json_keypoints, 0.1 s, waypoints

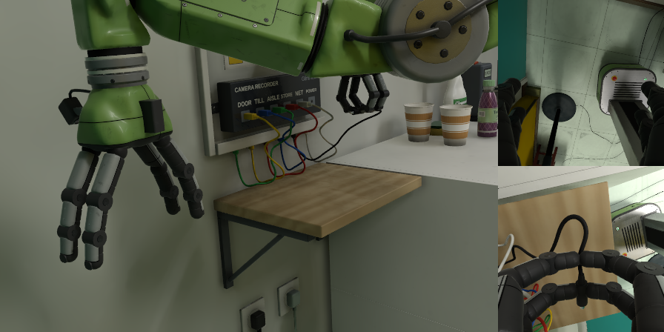R 452 -383 159, -10 4 -99, -93 34 11, 0, tips 18 -8 131, 18 6 131, -18 11 129, -18 -11 129. L 381 405 167, 0 0 -100, 0 -100 0, 126, tips 18 74 147, 18 -74 147, -18 -74 147, -18 74 147. Base. Camera -24 765 353, 56 -79 -24, -82 -56 -7
{"right": {"points": [464.0, -388.3, 278.5, 461.1, -386.5, 158.1, 442.4, -379.7, 160.3], "thumb": [18.3, -7.6, 130.8], "index": [18.4, 5.9, 131.0], "middle": [-18.4, 11.1, 129.1], "ring": [-18.4, -10.6, 129.1]}, "left": {"points": [381.0, 404.6, 287.0, 380.7, 331.6, 167.0, 380.8, 477.7, 167.0], "thumb": [18.4, 74.0, 146.6], "index": [18.4, -74.1, 146.5], "middle": [-18.4, -74.1, 146.5], "ring": [-18.4, 74.1, 146.5]}, "base": [0.0, 0.0, 0.000]}

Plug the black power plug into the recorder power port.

{"right": {"points": [484.9, -406.4, 305.2, 479.6, -400.6, 185.1, 466.4, -385.8, 188.0], "thumb": [18.4, 12.1, 114.1], "index": [18.4, -23.8, 104.3], "middle": [-18.4, -16.2, 107.8], "ring": [-18.4, 16.7, 107.6]}, "left": {"points": [380.8, 405.4, 286.7, 380.7, 332.3, 166.7, 380.8, 478.4, 166.8]}, "base": [-0.2, 0.1, 0.000]}
